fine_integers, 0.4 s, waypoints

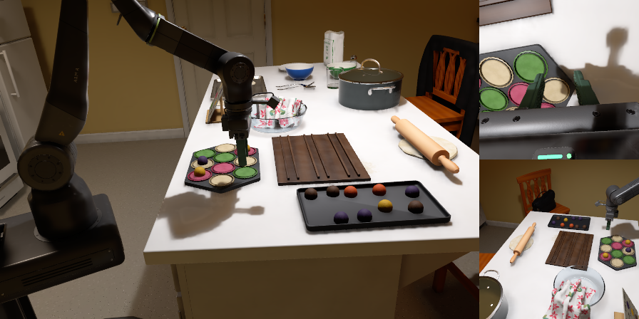R 509 -126 92, 1 0 -100, -50 -86 0, 42. Base. Camera 151 -953 503, 35 84 -42, 91 -42 -7
50910,-12627,9156,30314,-8182,188,4200,0,0,0

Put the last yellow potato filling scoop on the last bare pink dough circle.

57119,-20143,9379,30219,-8150,445,4200,0,2,-1
